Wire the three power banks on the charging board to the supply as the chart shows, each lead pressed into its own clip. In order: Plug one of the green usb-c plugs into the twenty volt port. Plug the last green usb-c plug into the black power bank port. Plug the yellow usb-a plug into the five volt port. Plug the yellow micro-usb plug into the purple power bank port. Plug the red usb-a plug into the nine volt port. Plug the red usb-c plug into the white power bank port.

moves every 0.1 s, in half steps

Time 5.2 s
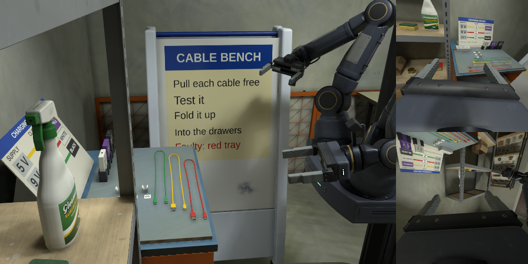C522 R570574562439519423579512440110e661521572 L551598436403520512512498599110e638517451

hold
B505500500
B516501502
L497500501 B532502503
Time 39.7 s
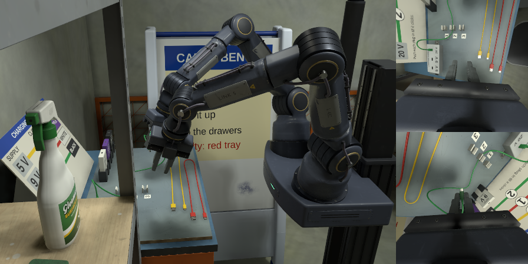C522 R456625526455589495439465429009e536533570 L473616465468591527595531509023e560531428

R443478585532466537500
R439482580532466537500
R435484575532466537500 L502498501
R441488558527470532500
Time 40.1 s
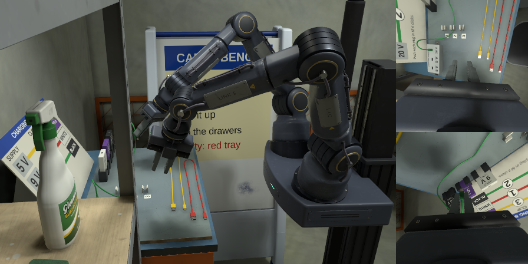C522 R443621542434575500468472410009e539531572 L473616465468591527595531509023e560531428

R451492541521478524500
R456494532517480522500
R457496530518482520500e481512489
R455500525518480520500e469526528
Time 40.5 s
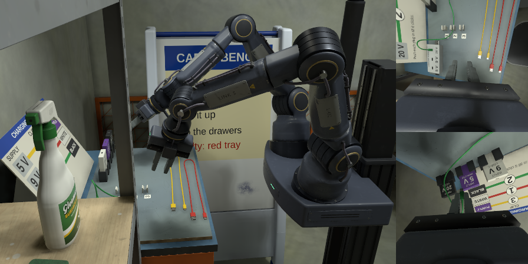C522 R433620550423564499487482403009e537533568 L473616465468591527595531509023e560531428

R447500522517480522500e460538565
R447498520517478522500e459548578
R447496515519478523500e461554579
R451496508518480525500e464554565
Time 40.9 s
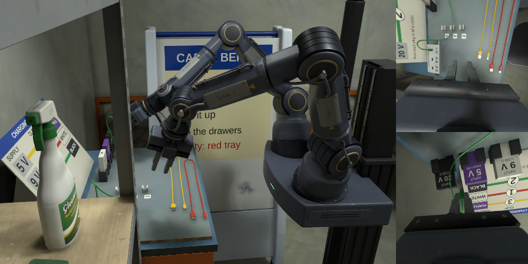C522 R422621554415552495503494400009e529541581 L473616465468591527595531509023e560531428

R468498502511486516500
R488496500505494508500
hold
hold
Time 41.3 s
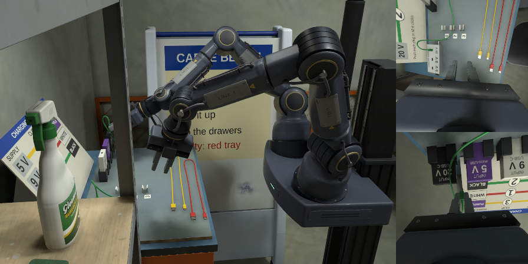C522 R418621554412546492509500400009e526546586 L473616465468591527595531509023e560531428

hold
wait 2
R494508510
R486516524498498499500
R484516535
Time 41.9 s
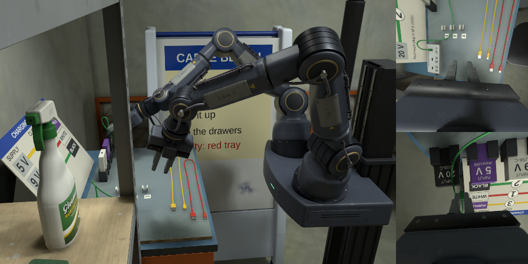C522 R416623557412547491510500400009e525548588 L473616465468591527595531509023e560531428

R490510541
R495504536
R496502530
R498500515e499512518
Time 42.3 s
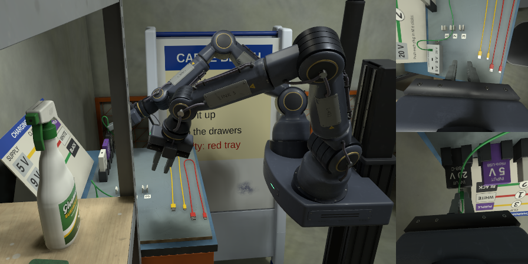C522 R414624564412547491510500400009e525550593 L473616465468591527595531509023e560531428

R499500509e498510515
R501500503e496508507
R500502500
R500504500
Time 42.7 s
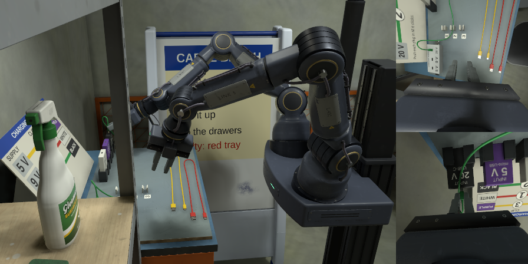C522 R414625565412547491510500400009e525552595 L473616465468591527595531509023e560531428

R500504500
R502508501
R503512499
R504514500
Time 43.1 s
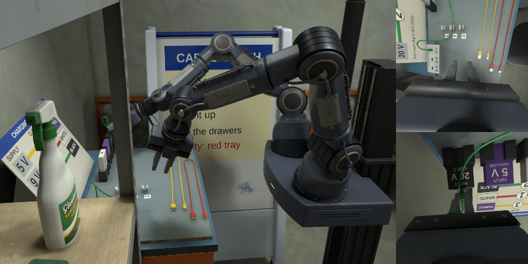C522 R414625565411546491510500400009e524553596 L473616465468591527595531509023e560531428

R506520501
R506526501
R504530500
hold
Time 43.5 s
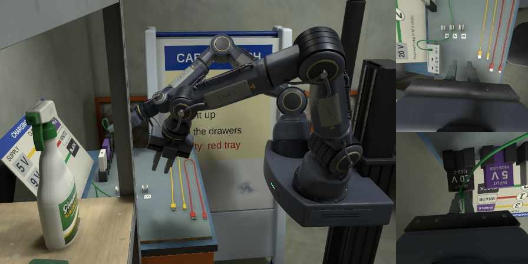C522 R414627565411544491510500400009e524555597 L473616465468591527595531509023e560531428

R504522500
hold
hold
hold
R504510500 L505500508495498497500
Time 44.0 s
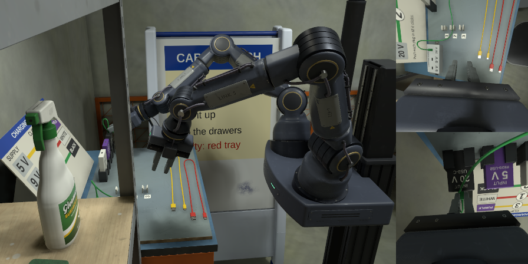C522 R414627565411544491510500400009e524555598 L473616465468591527595531509023e560531428

R504502500500500493511 L508500514490498494500
R503500499500500496500 L513500521485498494500
R506498501 L516502524482498492500
R518490501 L517508526480496491500
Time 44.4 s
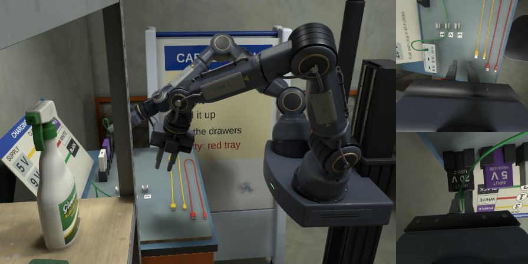C522 R415626565412546491510500400014e524553596 L475617470473595516596526508023e558529433

R528482503499502497500 L515514523480496491500
R537480503492508490500 L516520521480496491500
R539484504487516483500 L512522514481496489500
R534488501487518483500 L508518510486498492500
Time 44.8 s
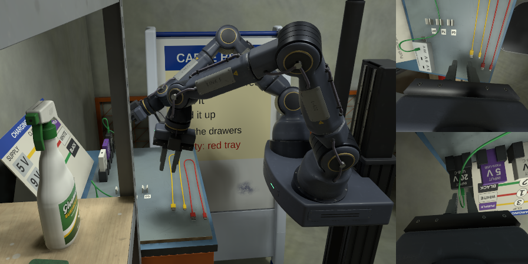C522 R422623565415553495502493400020e529545593 L477621473480598502598520507023e553529439

R525492501489514487500 L504510505491500495500
R522496502491510488500 L505508503495500497500
R521496500493510489500 L505508503495498497500
R522494499493510489500 L506508501494498499500
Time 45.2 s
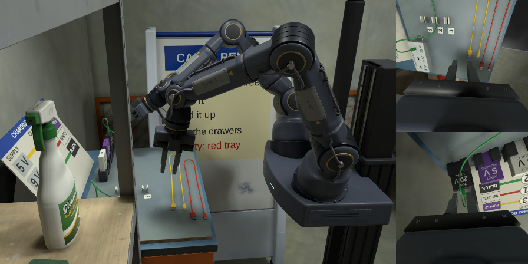C522 R426622565420560497493487401020e532539584 L478623474482598497598518507023e551530442

R522494499493510489500e514476441 L503506502494500499500
R522494502492510490496e514480445 L505506503495500497500
R523494500490514489500e513488489 L503510502495498497500
R533494499486518485500e514496539 L504514500491498495500
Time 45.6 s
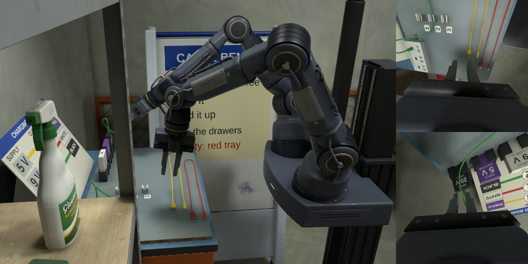C522 R430621565424565500484481403016e535534576 L478626474484598493598517507023e549531444

R542498499483520478500e514500559 L505516503490498494500
R547498495482522475500e516498549 L507516504489498496500
R557498490478528471500 L506522501485498494500
R568500487472534465500 L507528500483498490500
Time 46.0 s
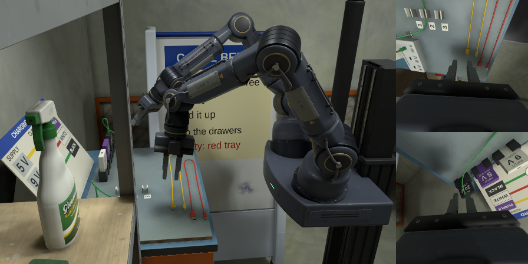C522 R440621564438578502462472412016e539534585 L479630475489598483599512507023e545532448

R575502484469536461500 L506532501481496489500
R576508482469536461500 L505532499480496491500e460524528
R576514477468538460500 L506532497480496491500
R574520476468540460500 L506532497480496491500
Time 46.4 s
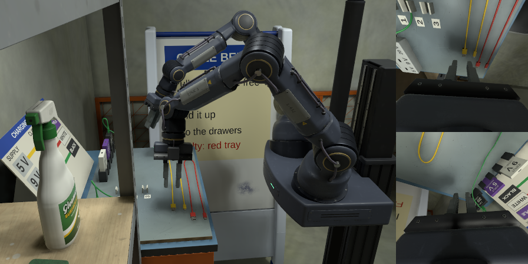C522 R456623560461592495433468433016e542532590 L480637474497595470599506509023e537537454

R569528478469538461500 L504530498480496491500
R564534477469538461500 L505528496481498489500
R557544478469538458500 L505524496484498491500
R550550478469536461500 L504516498487498495500
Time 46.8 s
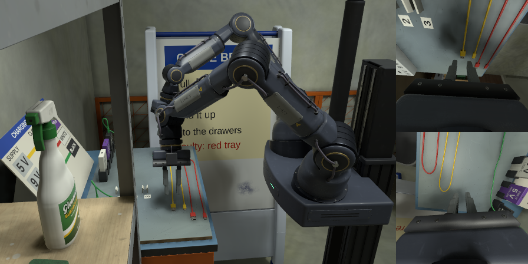C522 R468631555485597481411478460016e541535593 L481642474504591458599501510023e531542461

R542558480468538460500 L504510498
R531558483469538461500
R518548490474532466500
R511534493480524474500
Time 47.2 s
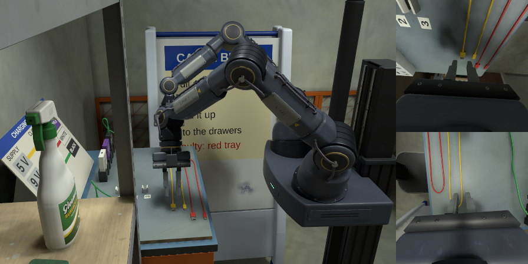C522 R473642552502593463401497486016e533543597 L481643474504590456599500510023e529543463

R506518497489514487500
hold
hold
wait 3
R501498498 L502498497
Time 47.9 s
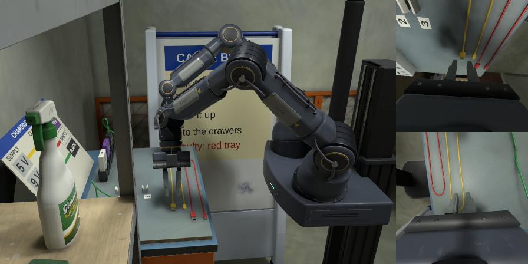C522 R473643552504592460400500490016e532545599 L481643474504590456599500510023e529543463

hold
R501500498
hold
hold
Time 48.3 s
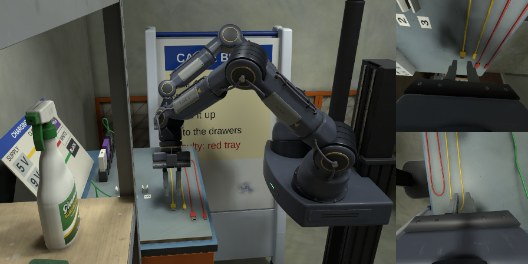C522 R473644551504592460400500490016e532545598 L481643473504590456599500511023e530543463

R498516499500502500500 L502518501
R497532498500504500500 L501536503
R498540499 L502542501
R500532500 L502532501
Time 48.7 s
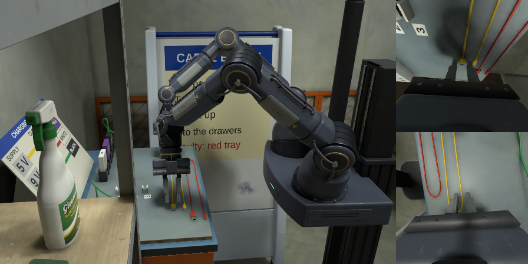C522 R472650551504592460400500492016e529548598 L481650474505590456599500511023e527546464

R503520499 L503520499
R503512499 L503512499
hold
L503502499
R501500498500500500484 L503500499501500498477
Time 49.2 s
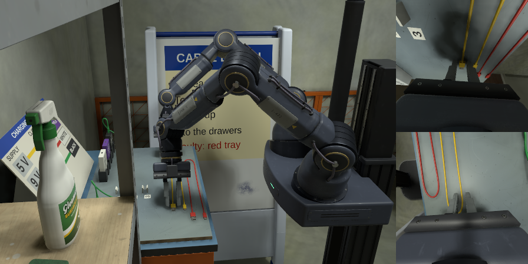C522 R473652551503592460400500492016e528550599 L481652474504590456599500511023e526547465

hold
hold
hold
hold
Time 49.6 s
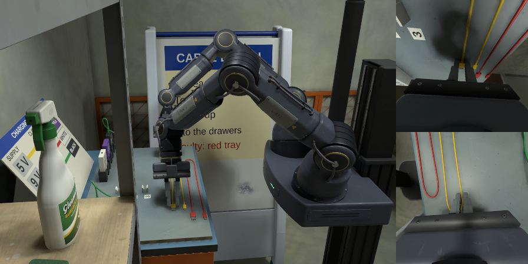C522 R472652551503592460400500492003e528550599 L481652474505590456599500511014e526548465

hold
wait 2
R501484491498500503500 L496482491499500506500
R493466480499500506500 L491462481497500512500
R481452457499500509500 L478446459495500516500
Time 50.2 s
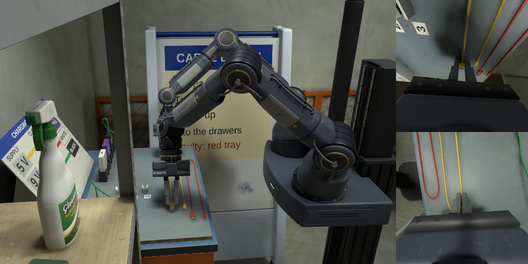C522 R472649550501591460400498492003e529548598 L480649472501590456599504510014e528545464

R470450433499498509500 L468446437495500516500e525476466
R461462417498498511500 L458456417495500516500
R458478410498498511500 L456472409495500516500
R459498408498500508500 L457492407495500516500
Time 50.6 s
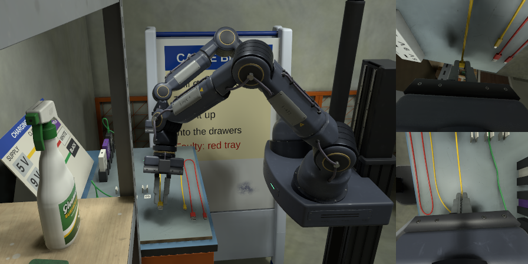C522 R464642534496591459401491491003e526548590 L472640457492588453598515510014e533541457

R460512414498500508500 L459506411495500516500
R469520435498500511500 L469512431495500516500
R480518458498500511500 L479512453496500514500
R492510482499500506500 L492508479498502511500
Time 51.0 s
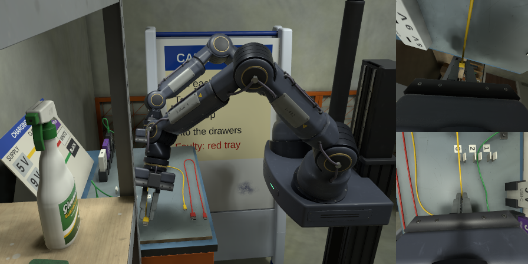C522 R457645520491590458402485491003e520552581 L464642443483585451596525510014e532542453

hold
L502498501499500502500
hold
hold
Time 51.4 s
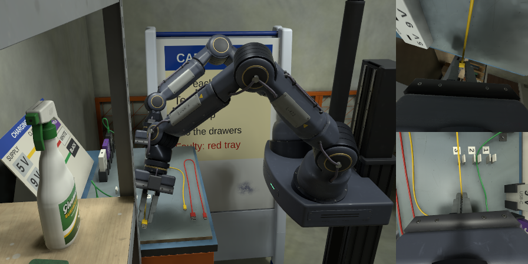C522 R456646520490590458402484490003e519553581 L464643442480585450596528509014e532542453

hold
R496508502 L497510498
R490518501 L491522495503500499500
R492524502 L491528495
